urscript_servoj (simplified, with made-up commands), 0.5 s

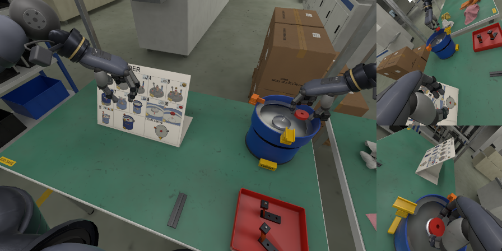R joints 79 38 -65 72 102 -78 -46, 617 -174 1058, -1 0 -100, 23 97 0, 20, tips 16 22 124, 15 70 125, 6 45 62, -10 43 56, -22 42 51. L joints 72 87 -53 116 113 -74 -25, 419 329 1134, 0 0 -100, -57 82 0, 25, tips 15 -27 124, 23 -67 125, 6 -67 125, -10 -41 66, -22 -39 60. Torso joints 729. Base. Head 20 48. Camera 125 27 1438, 63 23 -74, 34 -94 0
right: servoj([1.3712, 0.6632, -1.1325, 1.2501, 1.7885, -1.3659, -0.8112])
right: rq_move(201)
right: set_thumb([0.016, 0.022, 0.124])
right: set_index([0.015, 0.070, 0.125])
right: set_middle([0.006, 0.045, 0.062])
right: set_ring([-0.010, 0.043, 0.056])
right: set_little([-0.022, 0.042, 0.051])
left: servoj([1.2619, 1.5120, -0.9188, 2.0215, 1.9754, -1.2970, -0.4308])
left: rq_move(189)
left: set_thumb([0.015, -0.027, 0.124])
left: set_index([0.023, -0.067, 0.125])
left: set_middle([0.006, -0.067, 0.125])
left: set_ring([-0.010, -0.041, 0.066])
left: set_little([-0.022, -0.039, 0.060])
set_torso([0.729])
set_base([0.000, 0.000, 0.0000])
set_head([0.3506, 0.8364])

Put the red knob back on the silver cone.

right: servoj([1.3568, 0.4613, -1.1405, 0.9316, 1.7716, -1.3849, -1.0672])
right: rq_move(242)
right: set_thumb([0.016, 0.040, 0.120])
right: set_index([0.018, 0.053, 0.121])
right: set_middle([0.006, 0.044, 0.063])
left: servoj([1.2616, 1.5134, -0.9189, 2.0224, 1.9772, -1.2963, -0.4312])
left: rq_move(188)
left: set_thumb([0.015, -0.026, 0.124])
left: set_little([-0.022, -0.040, 0.059])
